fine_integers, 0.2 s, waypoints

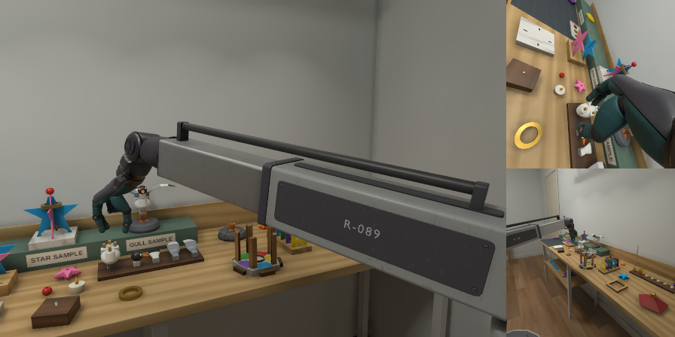R 839 253 953, 9 -12 -99, 77 64 0, 45, tips 15 17 122, 24 78 123, 6 78 123, -9 31 78, -19 32 70. Base. Camera -6 426 1216, 81 -57 -15, -58 -81 -2
83948,25251,95282,12759,27216,-1011,4544,1514,1734,12220,2371,7767,12292,610,7788,12274,-865,3128,7776,-1864,3189,7040,0,0,0

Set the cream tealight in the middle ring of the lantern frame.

85197,29662,92576,11786,27532,-921,4599,1521,1717,12220,2369,7791,12293,605,7821,12330,-881,3069,7661,-1793,3259,7042,-16,17,0
